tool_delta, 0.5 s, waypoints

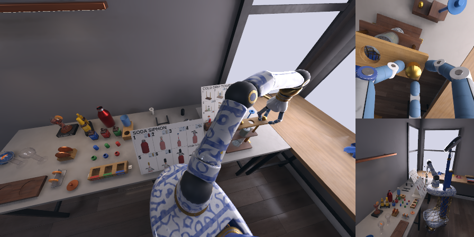R 508 513 456, 2 100 0, 100 -2 0, 41, tips 0 -28 146, 25 14 147, -25 15 146. Base. Camera 790, 0 75 67, 100 0 0

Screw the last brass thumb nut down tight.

R500500501500500498486t500512500i500500500m510493500 B500500500
